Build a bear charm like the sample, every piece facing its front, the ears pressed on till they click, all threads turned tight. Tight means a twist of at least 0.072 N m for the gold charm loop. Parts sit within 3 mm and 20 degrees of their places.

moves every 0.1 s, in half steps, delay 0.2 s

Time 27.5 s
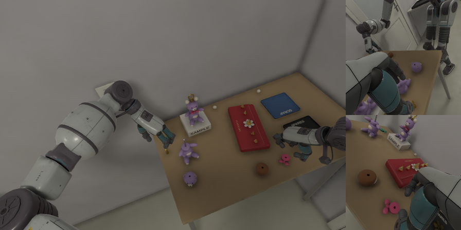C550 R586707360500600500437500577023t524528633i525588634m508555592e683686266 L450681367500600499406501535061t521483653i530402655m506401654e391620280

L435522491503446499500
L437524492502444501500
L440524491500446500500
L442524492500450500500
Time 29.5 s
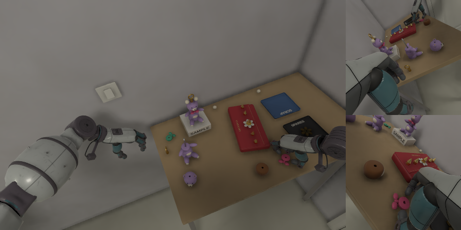C550 R585718358499600500435500576026t524526633i525590635m508554593e682689262 L423691363500600500410500455061t521483653i530402655m506401654e382605250

hold
Rt500503500i500497501
Rt500505500i500496501
hold
Rt500504500i500495500
Ri500495500
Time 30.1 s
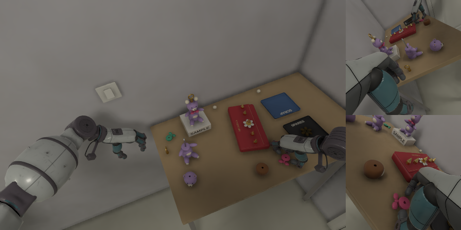C550 R585718358499600500436499576023t524528633i525589635m508554593e682689261 L423691363500600500410500455061t521483653i530402655m506401654e382605250

hold
Rt500502500i500496501
Rt500502500i500496501
Rt500503500i500496501
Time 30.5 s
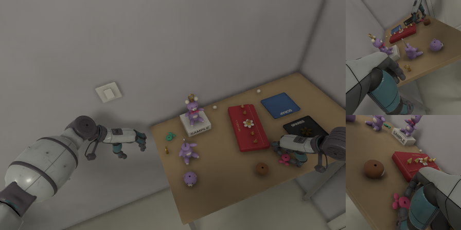C550 R585718358499600500435499576017t524532633i526583634m508554593e682689261 L423691363500600500410500455061t521483653i530402655m506401654e382605250

Rt500499500i500499500
Rt500502499i500498499m500500498
Rt501505498i501495498m500499496
Rt501506498i501495498
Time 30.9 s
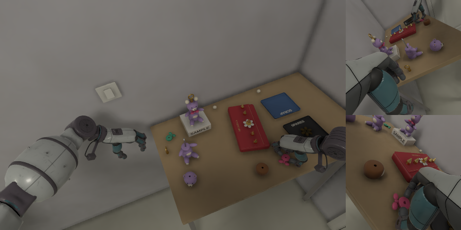C550 R585718358499600500435499576015t524532634i526581635m508554593e682689261 L423691363500600500410500455061t521483653i530402655m506401654e382605250

Rt501507498i501493498m500500496
Rm500500496
Rm500500496
Rm500500496
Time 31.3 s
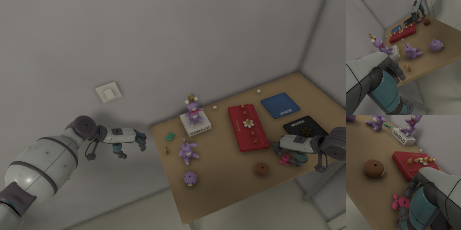C550 R585718358499600500435500576013t524534633i526580634m508554588e682689261 L423691363500600500410500455061t521483653i530402655m506401654e382605250

R502502501m500500496
R502498501
R502492501m500500496
R500484500
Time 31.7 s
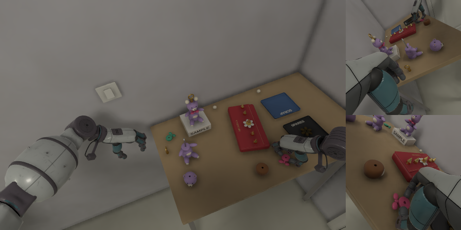C550 R585718358499600500435500576013t524534633i526580635m508554583e682689261 L423691363500600500410500455061t521483653i530402655m506401654e382605250

R500468500
R500444500m500502498
R488424503
R463416507500498500500
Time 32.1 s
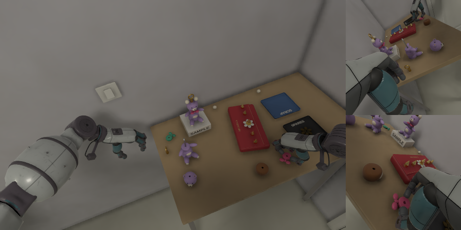C550 R585713358499600500435500576013t524534633i526580635m508554580e682688263 L423691363500600500410500455061t521483653i530402655m506401654e382605250

R431422509498494499500
R403436513498492499500
R388448515500492500500
R384452515500492500500
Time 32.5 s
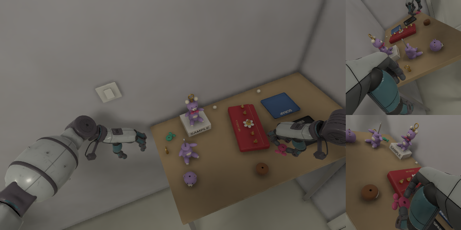C550 R575696359499600500433500575014t524534633i526580635m508556578e678685274 L423690363499600500410499455061t521483653i530402655m506401654e382605250

R387454514500488500500
R387454514500486500500e414478581
R386452516502480501500
R384452515502472501500
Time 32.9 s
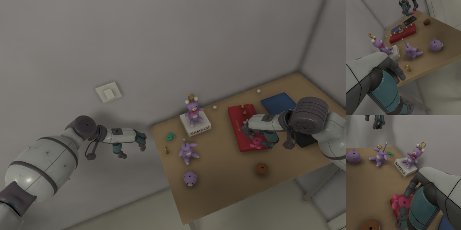C550 R550685363500600499428500569014t524534633i526580635m508556578e659684293 L423691363499600500410499455061t521483653i530402655m506401654e382605250

R385454513500466500500
R387454514499458502500
R388454515501450503500
R388456515501446503500
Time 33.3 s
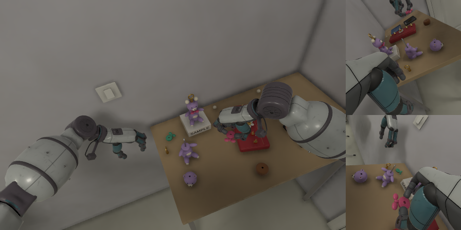C550 R524675366501600499414501551014t524534633i526580635m508556578e639676310 L423691363499600500410499455061t521483653i530402655m506401654e382605250

R390456516501444503500
R391458514499442502500e400424549
R396470514500442500500e419398552 Le499508497
R403488513502446501500e429388546
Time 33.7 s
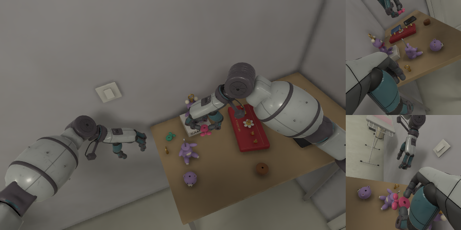C550 R500665369500600499401500512014t524534633i526580635m508556578e617665322 L423691363499600500410499455061t521483653i530402655m506401654e382605250

R423518512501458503500e448412530
R454544509501474503500e474446516
R482564505499488502500e500474509
R497566501e517482506
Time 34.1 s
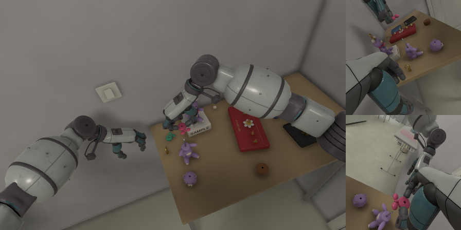C550 R480665371501600500403501475014t524534633i526580635m508556578e600642332 L423691363500600500410500455061t521483653i530402655m506401654e382606250

R504566500e524482505
R504562500e522478504
R503548499e513484504
R500522500e506494501
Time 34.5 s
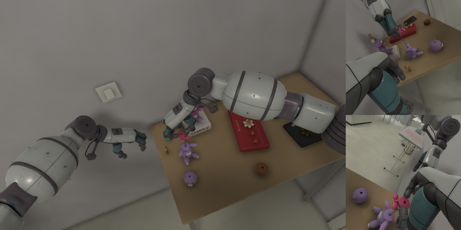C550 R479679372500600500404500472014t524534633i526580635m508556578e601637334 L423691363500600500410500455061t521483653i530402655m506401654e382606250

Re503500499
hold
hold
hold
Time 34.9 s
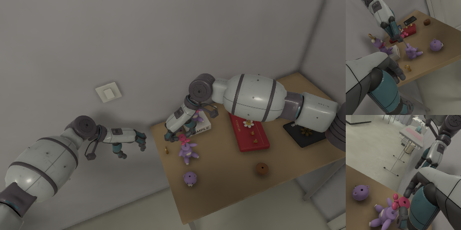C550 R479683372500600500404500472014t524534633i526580635m508556578e603634334 L423691363500600500410500455061t521483653i530402655m506401654e382606250

R503504504496502498500e501494503
R505508507493506497500e498488504
R505512507e501488503
R503510504e502488501
